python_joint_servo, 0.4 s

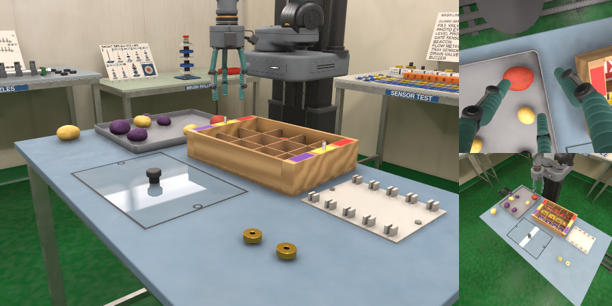R joints -77 95 14 137 -6 33 -58, 333 82 120, 1 1 -100, -50 86 1, 76. Torso joints 796. Base. Camera 1081 1015 336, -60 -74 -32, -78 63 0
arm.servo_j([-1.346, 1.657, 0.246, 2.398, -0.108, 0.569, -1.018])
arm.gripper.move(0.076)
torso.move(0.796)
base.move(0.000, 0.000, 0.000)

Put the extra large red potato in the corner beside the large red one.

arm.servo_j([-1.375, 1.815, 0.357, 2.348, -0.125, 0.503, -1.090])
